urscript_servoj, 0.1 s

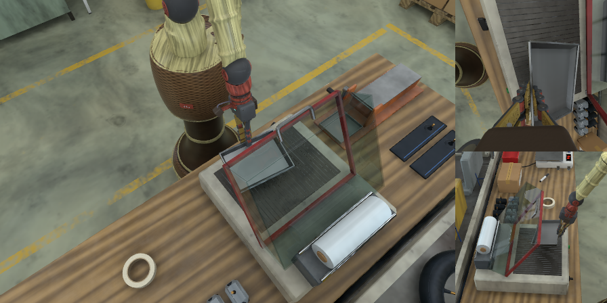R joints -37 5 32 115 -2 12 -87, 435 298 224, 23 16 -96, 78 56 28, 4. Torso joints 343. Camera 985 345 1084, -50 -11 -86, -15 99 -4
servoj([-0.6376, 0.0948, 0.5550, 2.0015, -0.0379, 0.2066, -1.5135])
rq_move(247)
set_torso([0.343])

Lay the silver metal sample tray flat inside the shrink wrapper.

servoj([-0.6972, 0.1163, 0.5711, 1.9847, 0.0322, 0.1512, -1.6347])
rq_move(254)
